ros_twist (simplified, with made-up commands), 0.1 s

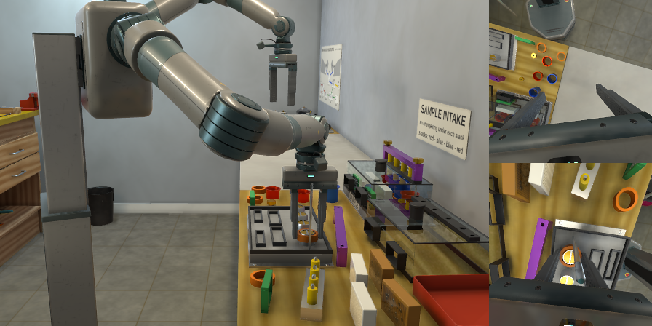R 423 -445 56, 0 0 -100, -92 40 0, 51. L 655 136 326, 0 0 -100, 0 100 0, 128. Base. Camera -164 -1388 483, 39 89 -22, 92 -40 0

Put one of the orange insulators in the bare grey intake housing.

right_twist: {linear: {x: 0.000, y: -0.011, z: -0.004}, angular: {x: 0.00, y: 0.00, z: 0.00}}
right_gripper: {position: 0.041}
left_twist: {linear: {x: 0.000, y: 0.000, z: 0.000}, angular: {x: 0.00, y: 0.00, z: 0.00}}
left_gripper: {position: 0.128}
cmd_vel: {linear: {x: 0.000, y: 0.000}, angular: {z: 0.00}}
